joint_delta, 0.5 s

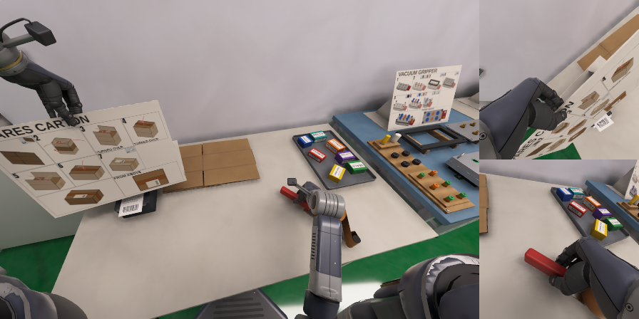R joints 85 -7 -70 112 -6 -70 25, 456 -256 793, 16 22 -96, 81 -59 0, 16, tips 17 30 124, 20 61 126, 4 60 125, -12 59 121, -27 58 109. L joints 59 100 -55 68 80 -106 14, 507 405 1152, -28 -3 -96, -95 -11 28, 0, tips 16 -40 124, 22 -53 126, 5 -51 124, -13 -48 121, -28 -50 109. Torso joints 544. Base. Head -3 47. Camera 113 -1 1405, 68 -4 -73, -5 -100 0

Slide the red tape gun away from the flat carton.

R533570676480813410127485t500530488i500481493m500496498r500499499l500500501 L499501500499500499500501t499473487i497521489m499505497r501504499l500499500 B500500500
